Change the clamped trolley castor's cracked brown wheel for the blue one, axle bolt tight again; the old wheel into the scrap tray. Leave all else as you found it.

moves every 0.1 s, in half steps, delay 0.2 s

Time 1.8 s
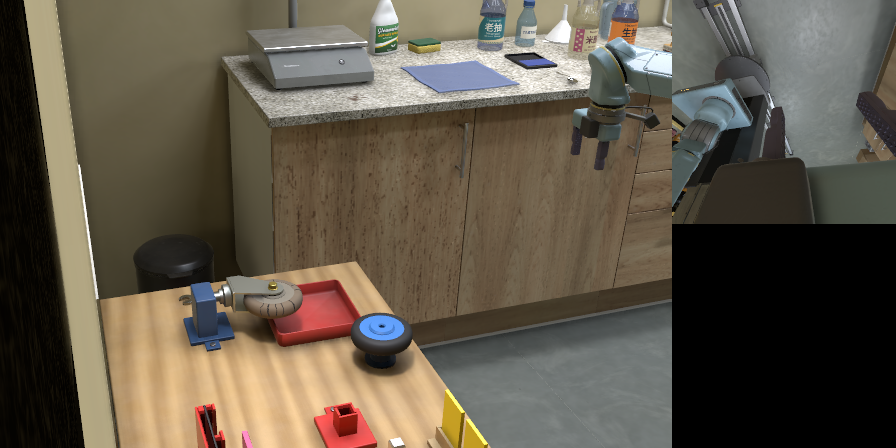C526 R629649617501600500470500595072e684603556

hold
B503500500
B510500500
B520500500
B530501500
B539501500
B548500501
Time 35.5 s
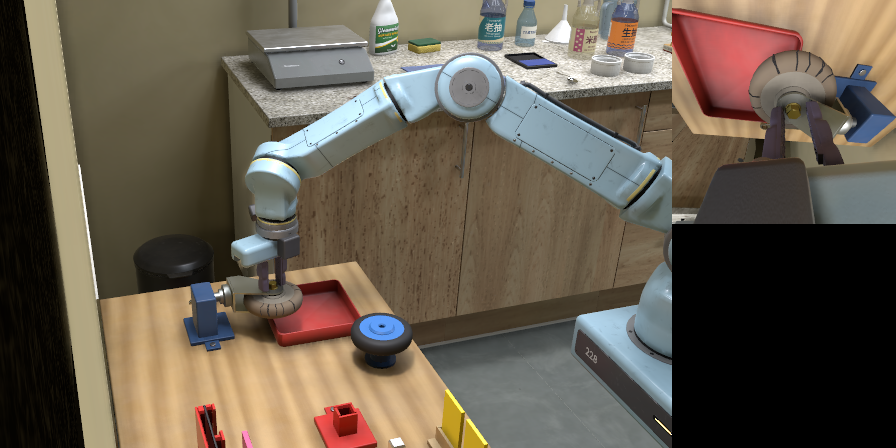C526 R478675546500600500418500443023e551586542

R501500490500606500500
R499500490500608500500
R497500490500612500500
R495500490500612502500
R493500491500612502500
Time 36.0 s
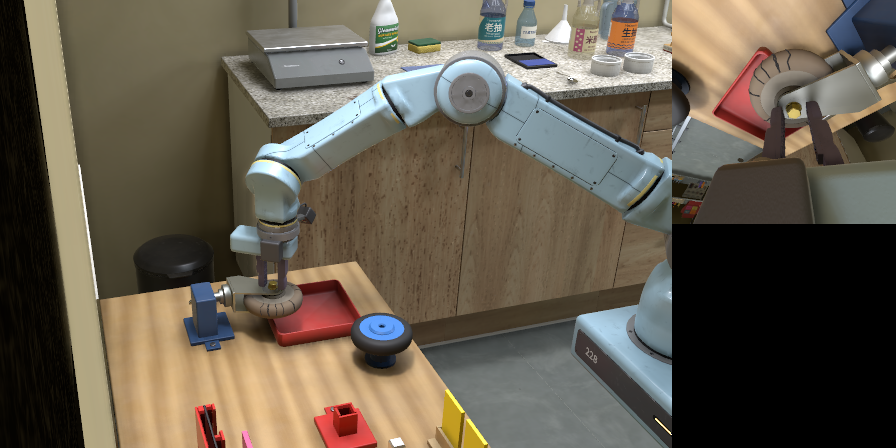C526 R479675544500600500407500537023e549584535

R491500493500614500500e488508457
R489500495498612500500e486512459
R490500497498612500500
R490498501500612500500
R488500503500612500500
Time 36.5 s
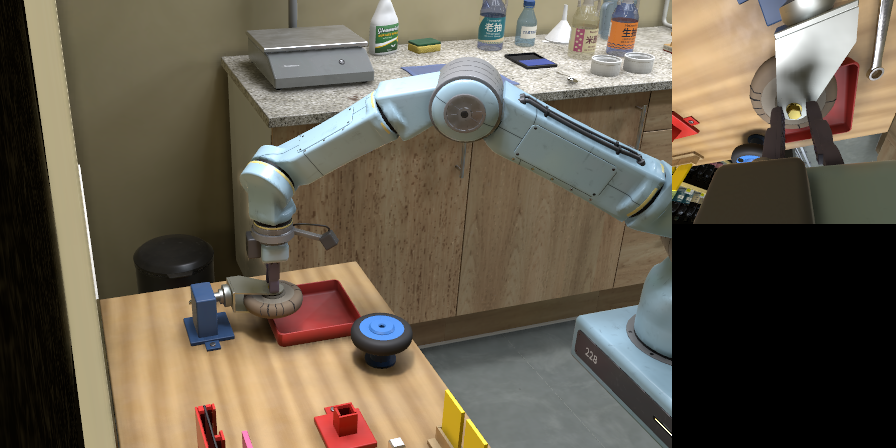C526 R476675542500600500489500599023e547585524

R488500505498614500500
R493500507498614500500
R495500509498614500500
R495502509500614498500
R497500510498614498500
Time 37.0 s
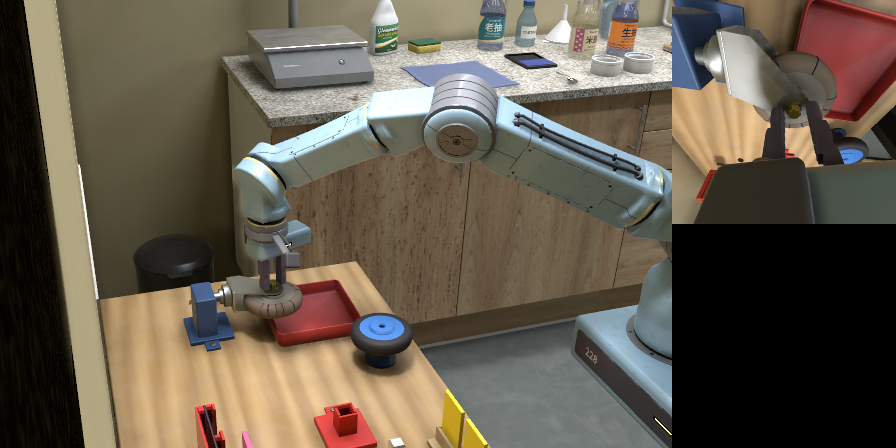C526 R474675543500600500583500556023e544589516

R499500510498614500500
R503500510500614500500
R503500510500612500500
R507500507498614500500
R509500507498614500500
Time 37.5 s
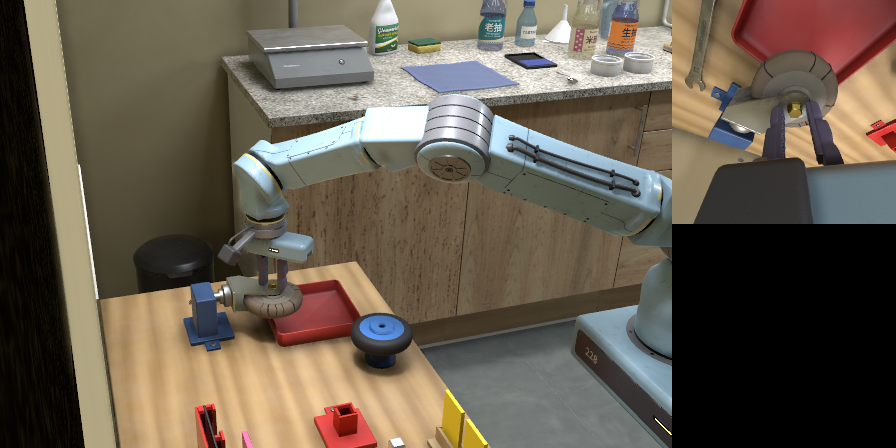C526 R474675546500600500588500453023e541595510

R509500505500612500500
R508500503500614500500
R510500501498614500500
R510502499498610500500e497526464
R508500495500596500500
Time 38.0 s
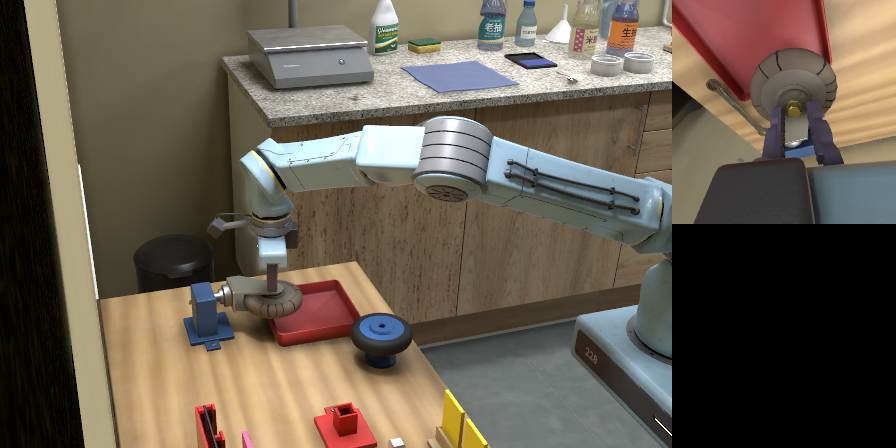C526 R476675547500600500499500400023e540599503

R503500492500576500500
R501500494500544500500
R500502498500520500500
R498500498500506500500
hold
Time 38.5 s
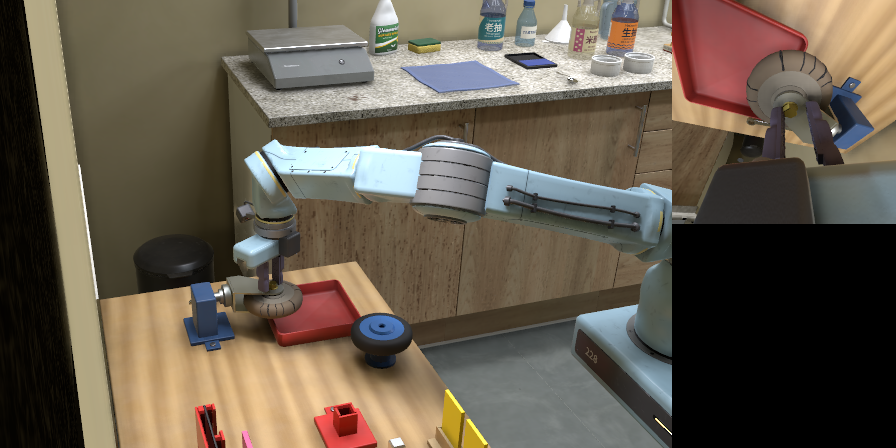C526 R477675546500600500435500424023e539605496

R500500498
hold
R500500498500500500477
hold
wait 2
R500500498500496500500
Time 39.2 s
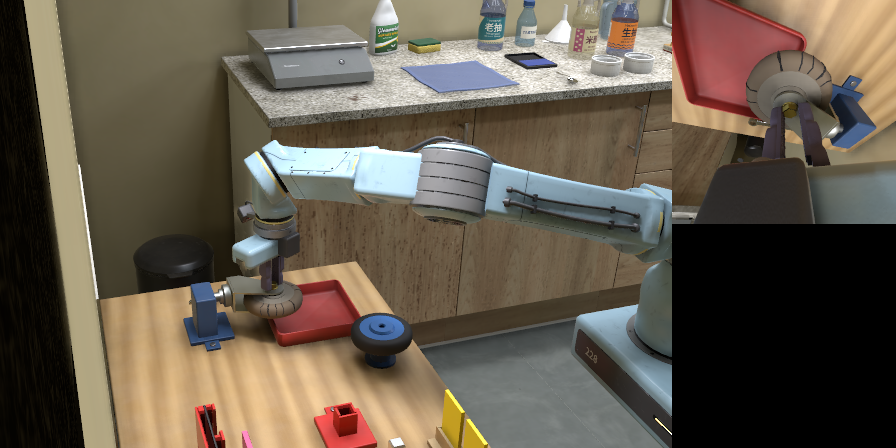C526 R477675546500600500434500425012e539605495

R498500500500482500500
R498500500500464500500
R496500500500434500500
R494498501500408500500
R494498501500394500500
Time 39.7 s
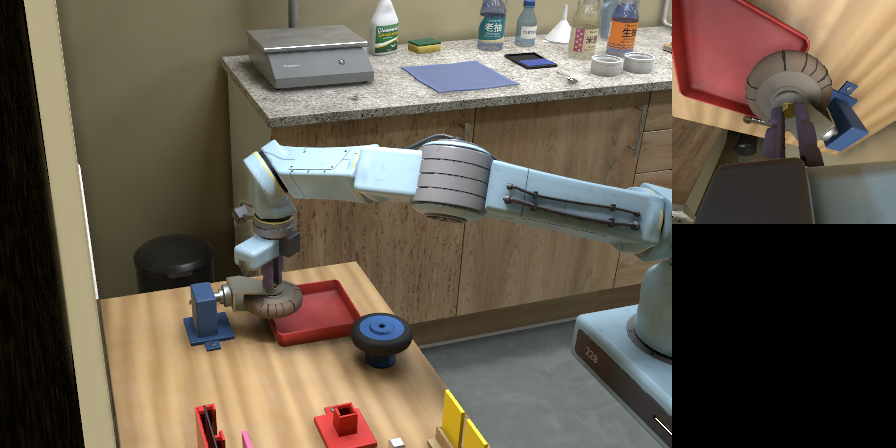C526 R477675546500600500445500416012e539604496

R494500499500388500500
R494500499500388500500
R496500498500388500500
R496500496502386500500
R496500496502386500500
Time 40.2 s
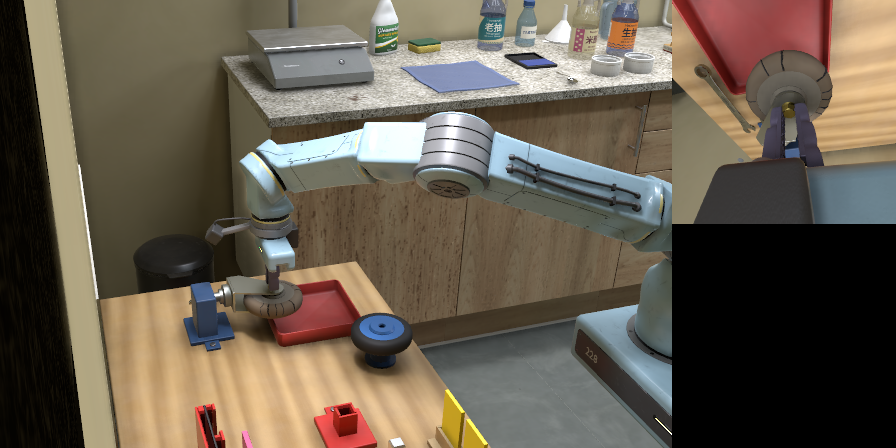C526 R476675546500600500539500408012e541597504

R498500496500388500500
R498500496500388500500
R500500496502388500500
R500500496502388502500
R502500498500388500500
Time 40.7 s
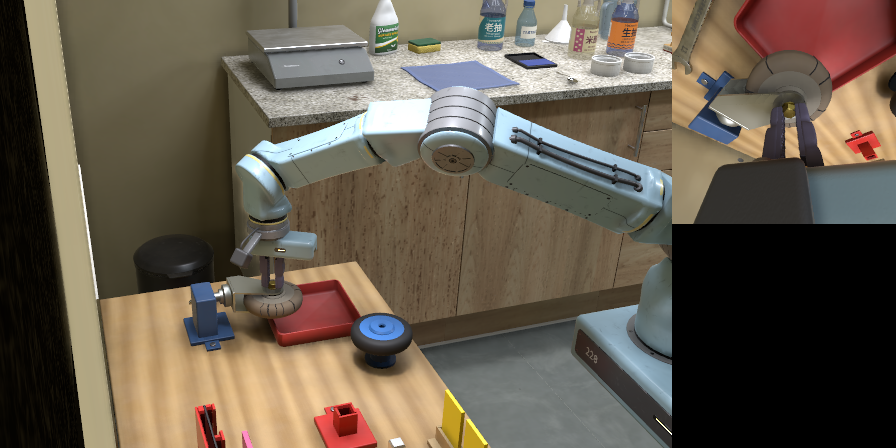C526 R475675545501600500600499492012e542592512

R502500498500388500500
R502500500502388502500
R504500500502386502500
R504500500502386500500
R504500502502386500500
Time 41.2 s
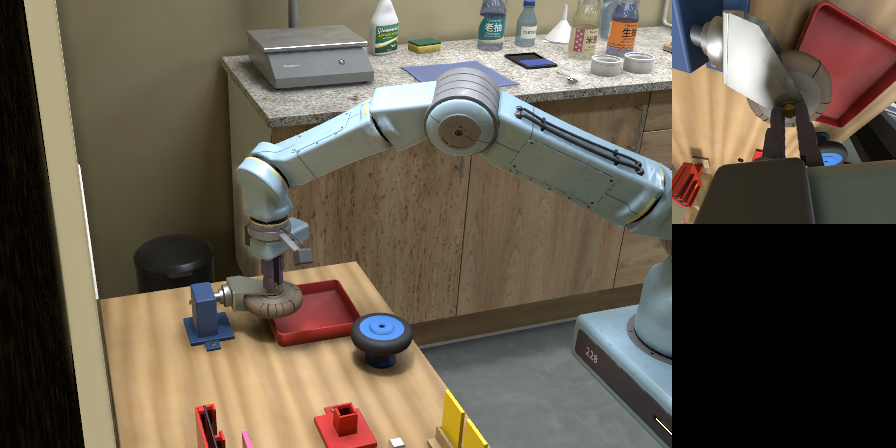C526 R476675543500600500555500584012e545587519

R504500504500388500500
R504500504500388500500
R502500504500386502500
R503502506500386502500
R503502506500388500500
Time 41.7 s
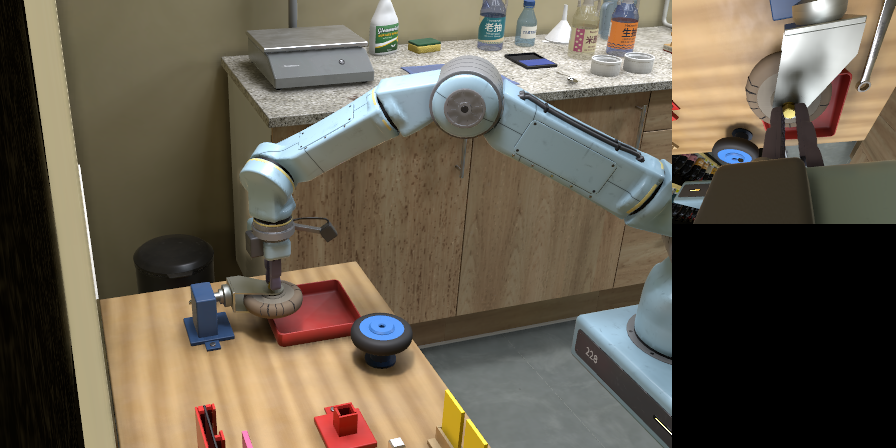C526 R477675543501600500452500588012e547585528

R501502506500392500500
R501502506500392500500
R501502506500394500500
R498502504500394500500
R498502504500398500500
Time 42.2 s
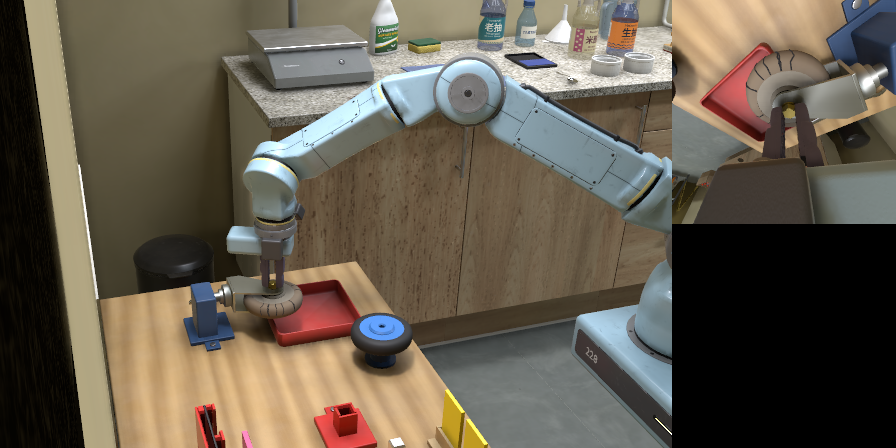C526 R477675545500600500400500501012e550585537

R498502504500420500500
R500502502500444500500
R500502502500470500500
hold
hold
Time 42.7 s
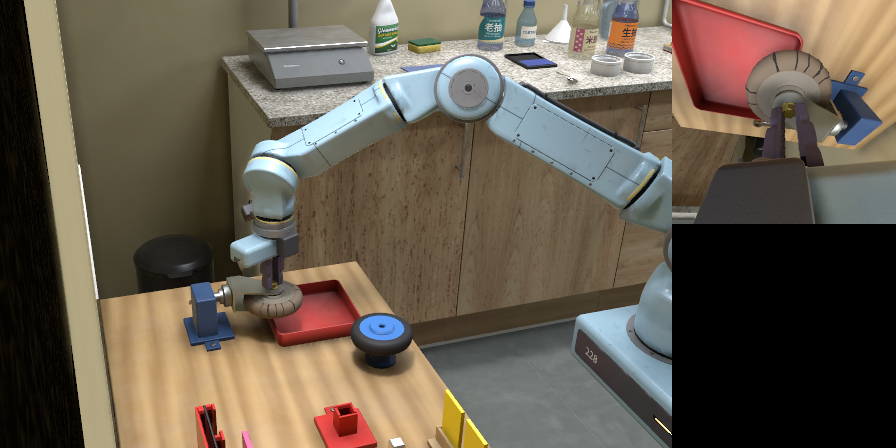C526 R477674546500600500431500427012e551587543

R502502500500502500511
hold
R500500500500500500500
hold
hold
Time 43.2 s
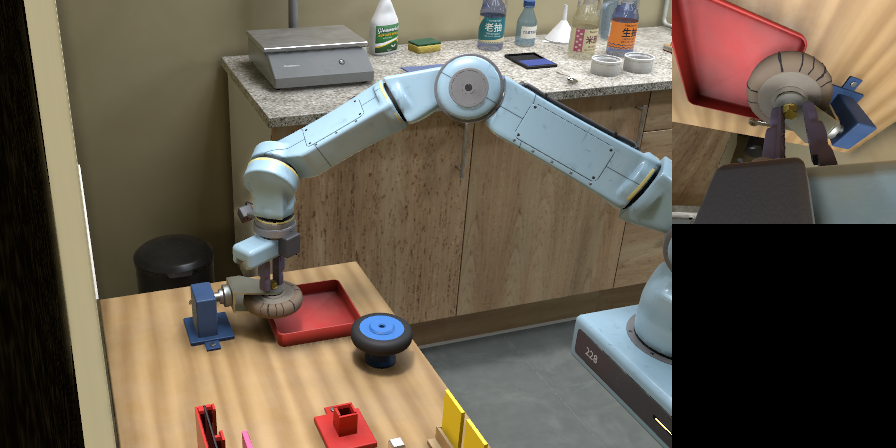C526 R477675546500600500434500425023e551587543

R502500502500504500500
R504502504500510500500
R506502501500534500500
R506502499500560500500
R506500495500582500500
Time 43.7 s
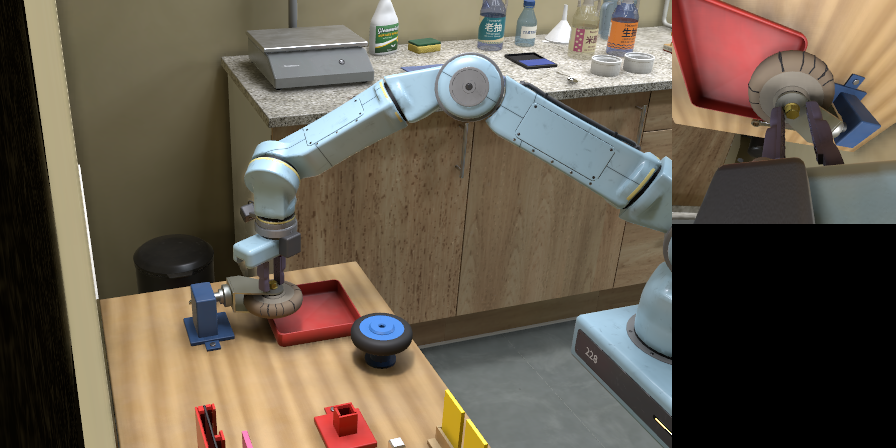C526 R478675546500600500430500429023e551587543

R505500493500596500500
R501500490500604500500
R499498490500606500500
R497498490500610500500
R497500490500610500500
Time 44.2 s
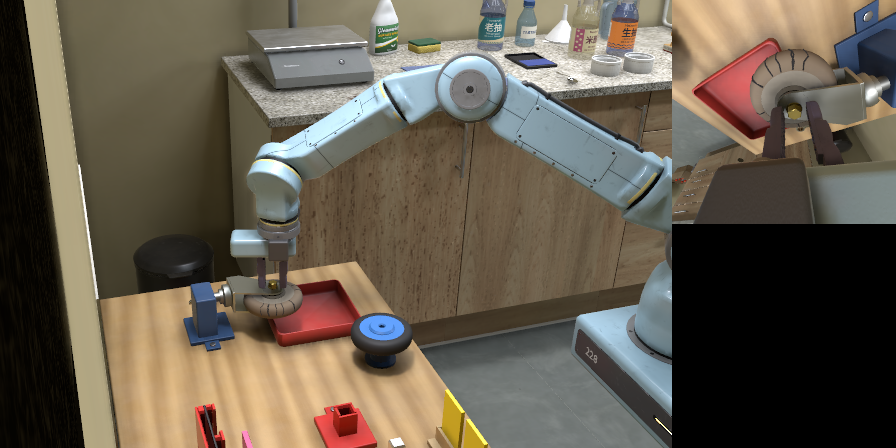C526 R479675545500600500400500507023e550584538

R493500491500612500500
R491500493500614500500e488506457
R491500495500614500500e488508457
R489500495500614500500
R490500499500612500500
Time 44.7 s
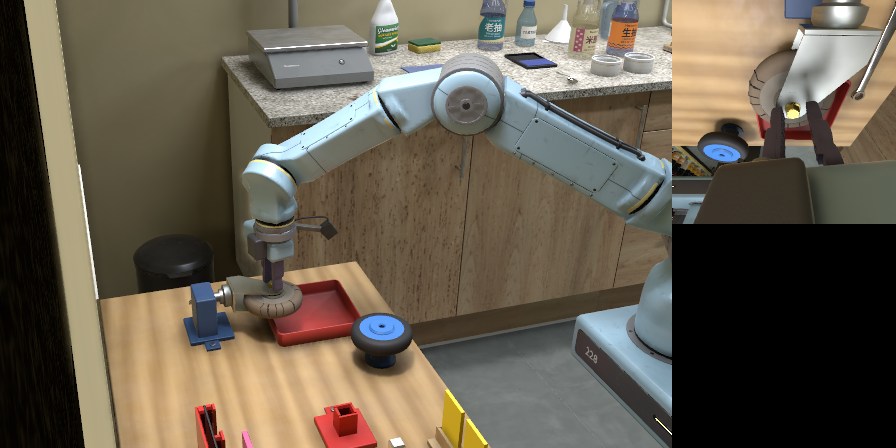C526 R477675542500600500458500591023e548584527

R488500501500614500500
R488500503498614500500
R490500505498614500500
R493500507500612500500
R495500509500614500500
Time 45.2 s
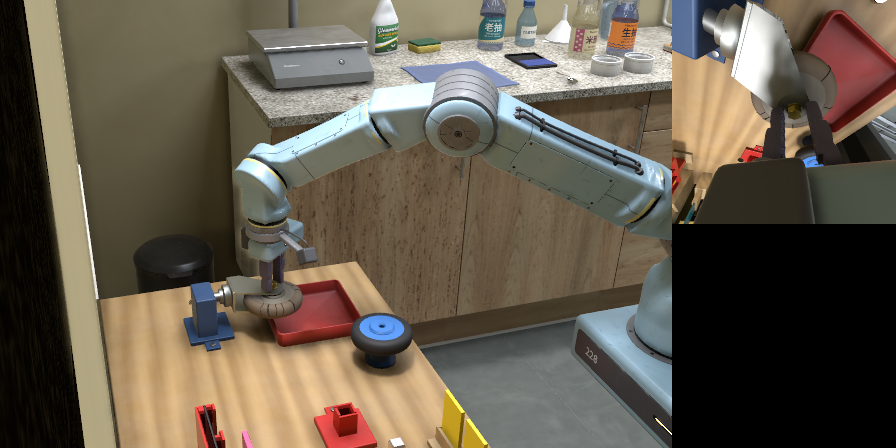C526 R474675542500600500560500580023e544588518

R497500510500614500500
R499500510498614500500
R501502510498612500500
R503500510500612500500
R505500510500614500500
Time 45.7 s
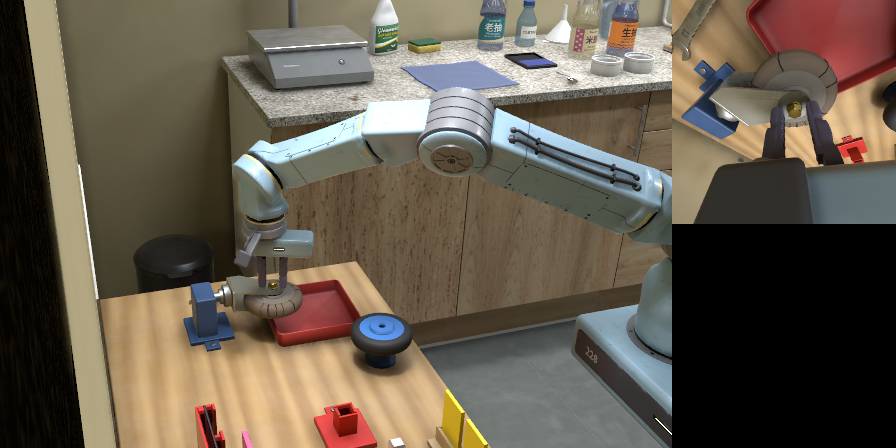C526 R473675545500600500599500484023e542593512

R507500507498614500500
R509500507498614500500
R511500505500614500500
R510500501500614500500e495524464
R510500499498614500500e495528464
